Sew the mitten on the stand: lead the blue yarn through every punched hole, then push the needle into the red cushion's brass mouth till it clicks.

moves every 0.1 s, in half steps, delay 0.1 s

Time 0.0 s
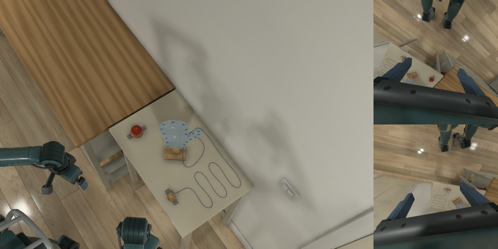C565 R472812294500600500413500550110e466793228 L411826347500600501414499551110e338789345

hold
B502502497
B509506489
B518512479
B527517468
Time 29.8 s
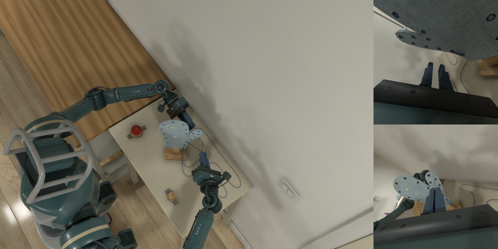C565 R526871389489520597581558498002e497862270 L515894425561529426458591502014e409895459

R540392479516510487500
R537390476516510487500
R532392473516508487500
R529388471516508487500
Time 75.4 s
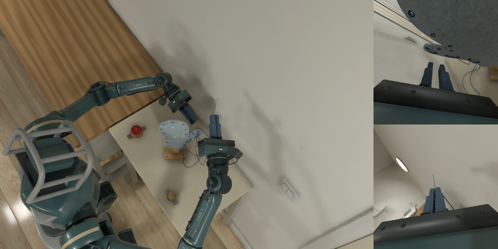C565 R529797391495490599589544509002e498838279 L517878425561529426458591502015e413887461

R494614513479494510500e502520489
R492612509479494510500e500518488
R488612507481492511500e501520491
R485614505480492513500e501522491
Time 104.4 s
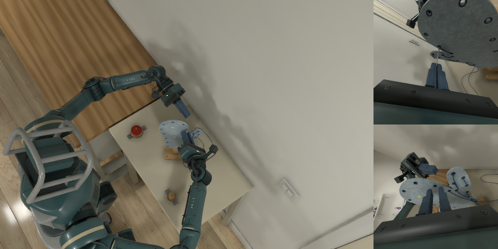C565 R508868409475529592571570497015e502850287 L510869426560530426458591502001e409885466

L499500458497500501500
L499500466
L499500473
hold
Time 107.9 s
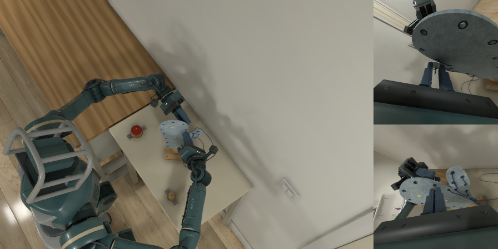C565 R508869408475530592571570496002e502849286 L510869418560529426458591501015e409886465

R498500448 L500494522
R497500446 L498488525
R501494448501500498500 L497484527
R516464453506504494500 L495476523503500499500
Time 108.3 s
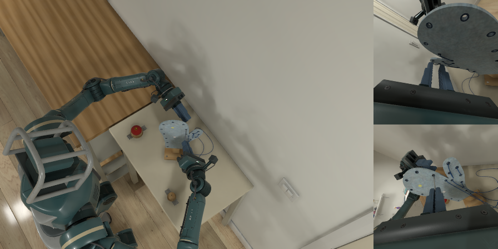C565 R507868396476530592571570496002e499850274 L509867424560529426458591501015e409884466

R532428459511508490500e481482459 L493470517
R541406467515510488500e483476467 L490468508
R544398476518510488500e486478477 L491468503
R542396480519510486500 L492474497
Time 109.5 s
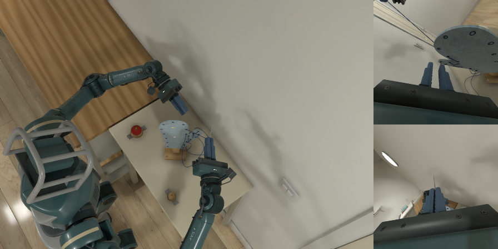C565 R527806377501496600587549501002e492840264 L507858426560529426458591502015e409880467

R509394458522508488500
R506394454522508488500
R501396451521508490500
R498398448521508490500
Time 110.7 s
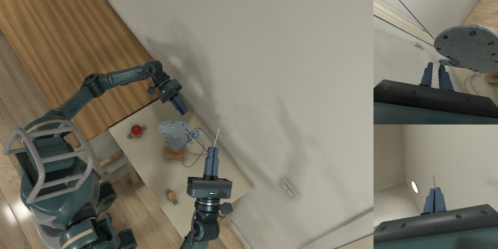C565 R522745342508451587597526505002e486830259 L507858426560529426458591502015e409880467

R477432440519504493500
R481446452516502494500
R486464470510502495500
R492488505501498498500
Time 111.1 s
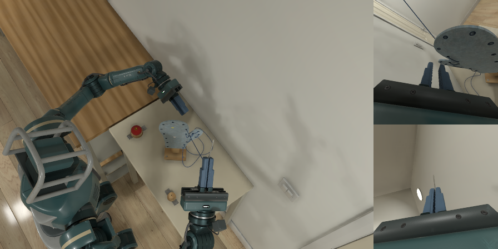C565 R518734332508442581598521506002e485829259 L507858426560530426458591502015e409880467

R494508539494496501500
R496526576486492503500
R493536598483490503500
R490544606481488504500
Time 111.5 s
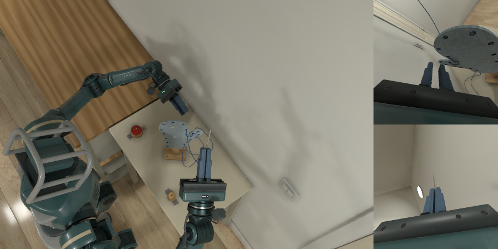C565 R517736342505447584597522508002e486827261 L507858426560530426458591502015e409880467

R489550605480488506500
R490556596480490506500
R490564592477490506500e507488526
R492576585477490506500e506492520
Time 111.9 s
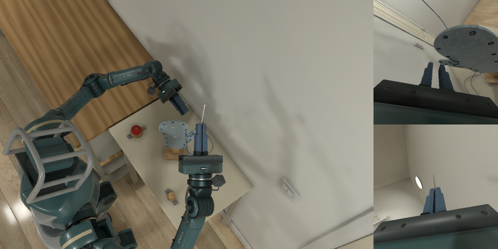C565 R514749366499462592595528513002e490824270 L507858426560530426458591502015e409880467

R495584578476490508500e507500519
R499592567476492508500
R499598557475492510500
R500604548476494511500
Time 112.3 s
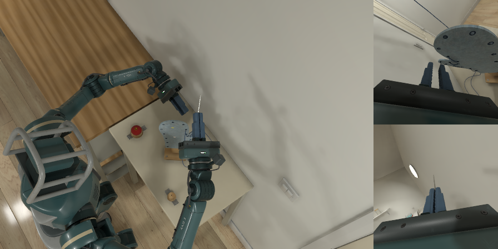C565 R514765379495476597593535513002e491825273 L507858426560530426458591502015e409880467

R500608540476494511500
R501610534476494511500
R500610529475494512500
R497612522475494512500
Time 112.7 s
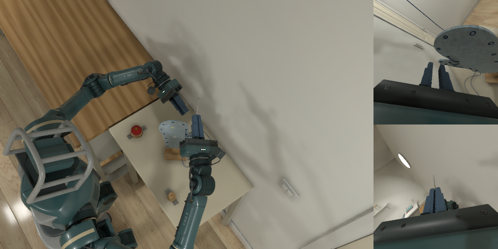C565 R514791388492494599588546510002e493830273 L507858426560530426458591502015e409880467

R496614517477494514500e503514492
R494614513477492514500
R491612511477492513500
R486614507478494515500 L501500496
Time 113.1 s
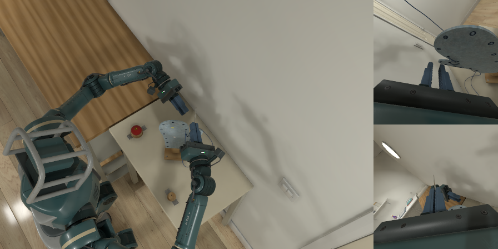C565 R513811391487508599584554507002e494832272 L507858426560530426458591502015e409880467

R484614506478494515500 L499500490
R481610504478494515500 L499500483
R479608503480492513500 L498500477
R477598502484494513500 L499500476
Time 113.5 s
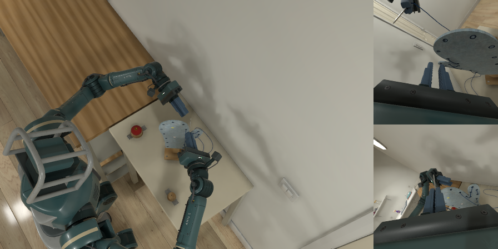C565 R509835393481521596577564501002e495838271 L507858423560530426458591502015e409880467

R479588503485494512500e505514503 L499500476
R484570506489496510500 L499500480
R487556508491496506500 L499500487
R491542511
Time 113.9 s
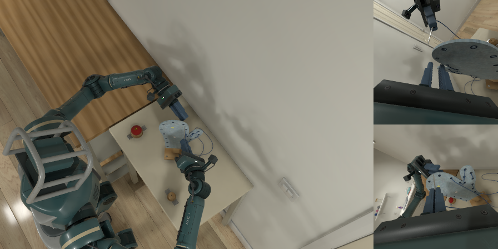C565 R505852394475528593572570498002e496841271 L507858419560530426458591502015e409881467

R493528510
R497516508 L500500500
R499504502499500502500
hold
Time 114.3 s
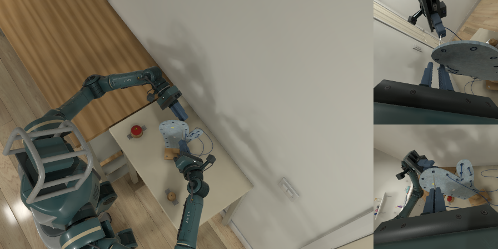C565 R504858395475529592571570497002e497844273 L507858418560529426458591502015e409881467

hold
hold
hold
hold
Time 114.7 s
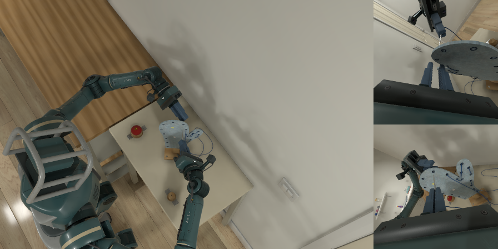C565 R504857395474530592571571497002e497843273 L507858418560529426458591502015e409881467

hold
hold
hold
R501500506
R501500513
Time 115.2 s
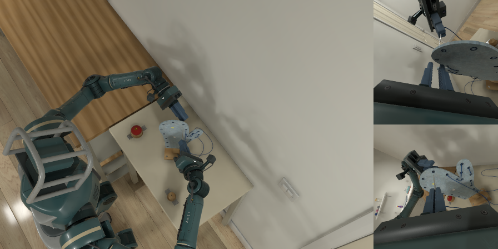C565 R504857395474530592571571497002e497843273 L507858418560529426458591502015e409881467

R502500518 L501500498
R501500520
R501500527 L499500497
R501500534
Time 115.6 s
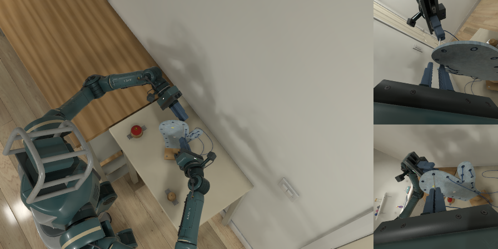C565 R504857399474530592571571497002e499843277 L507858418560529426458591502015e410881467

R503500540 L500500500
R501500539
R502500533
R501500524501502498500
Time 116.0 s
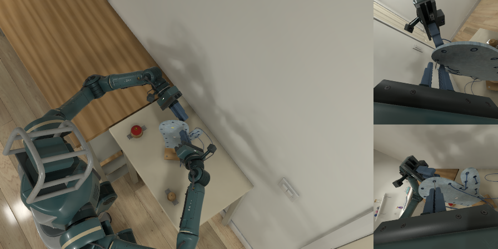C565 R505857407474530592571571497002e501842285 L507858418560529426458591502015e410881467

R501500513
R499500504
hold
hold
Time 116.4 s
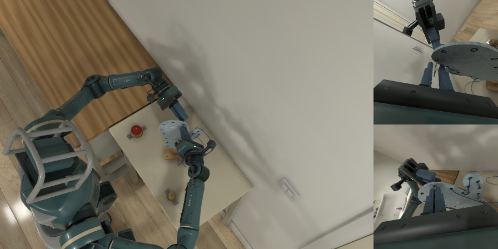C565 R505857409475529592571570497002e501842286 L507858418560529426458591502015e410881467

hold
hold
hold
hold
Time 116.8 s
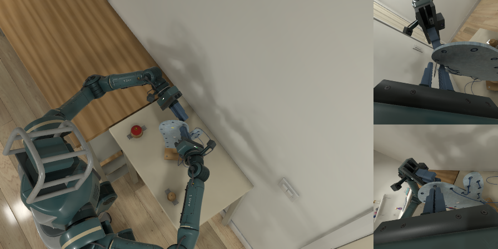C565 R505857409475529592571570497002e501842286 L507858418560529426458591502015e410881467

hold
hold
hold
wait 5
L500498500500498500485
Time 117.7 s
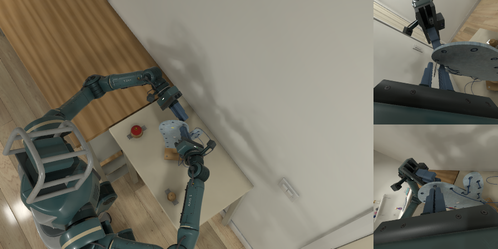C565 R505857409475529592571570497002e501842286 L507858418560529426458591502015e410881467

hold
hold
hold
R500500500500500500513
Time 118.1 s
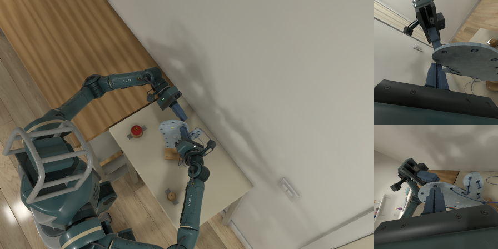C565 R505857409475529592571570497002e501842286 L507858418561529427458591502001e409881467

hold
hold
hold
hold
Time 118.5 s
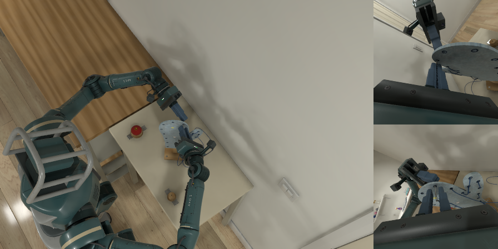C565 R505857409475529592571570497015e501842286 L507858418561529427458591502001e409881467

R501500496 L501500510
R500500493 L502500523
R501500491 L503500540
R498500492 L500500550
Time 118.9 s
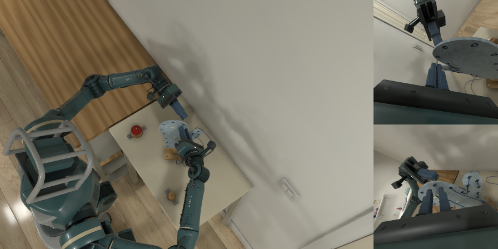C565 R505857408475529592571570497015e501842285 L507858422561529426458591502001e409880467

R494498491 L502500556
R488496490 L500498550
R477492492 L489494536
R465490499 L475490520500502500500
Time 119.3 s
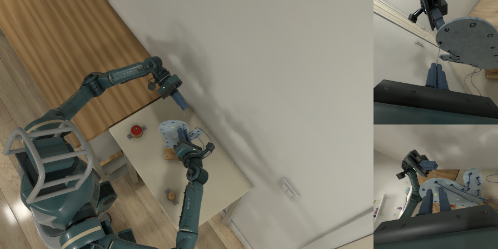C565 R502857406475529592571570497015e500841283 L506858432561529426458591502001e408879468

R462488506 L464488508
R466488511 L459488497
R474492514 L464490493
R484494513 L474492495
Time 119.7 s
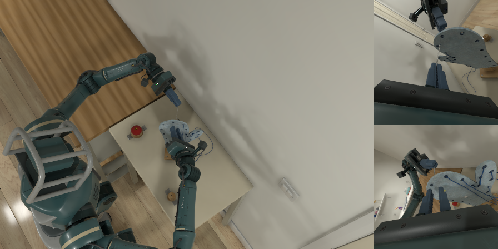C565 R496854408475529592571570497015e499838283 L499855433560529426458591502001e403879470

R493498510 L488494497
L496498499
R500500500 L498500499500502500500
hold
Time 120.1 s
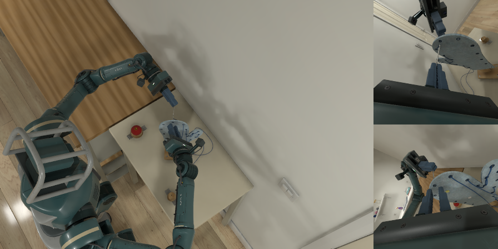C565 R494854410475529592571570497015e499837285 L497854432560529426458591502001e401879471

hold
hold
hold
hold
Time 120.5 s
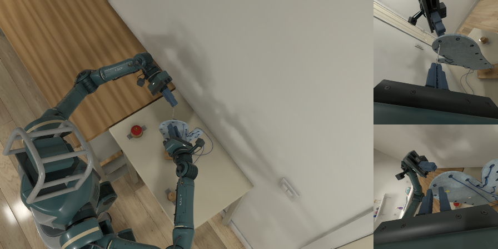C565 R494854410475529592571570497015e499837285 L497854432560529426458591502001e401879471

hold
hold
hold
hold
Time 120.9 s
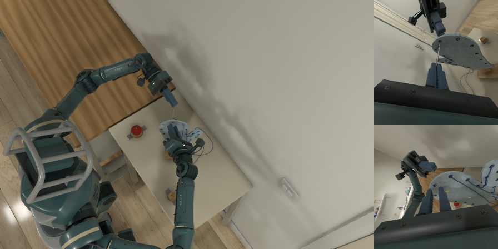C565 R494854410475529592571570497015e499837284 L497854432560529426458591502001e401879471

hold
hold
L501500498500498500500
L501500496500496500500
R501500503 L499500494
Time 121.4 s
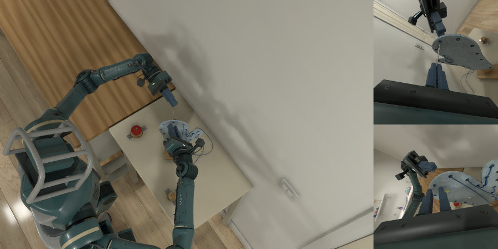C565 R494854410475529592571570497015e499837284 L497854432561529426458591502001e401879471

R499500504 L500500493
L500500488
R499500502 L499500483
L499500473
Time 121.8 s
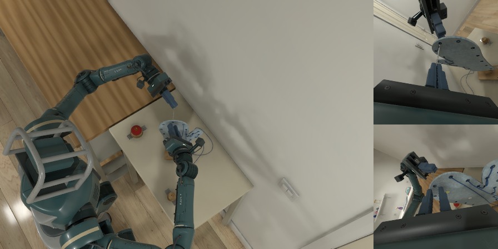C565 R494854410475529592571570497015e499837285 L497854430561529427458591502001e400879471

L499502466
L499502461
L497500460
L499498466
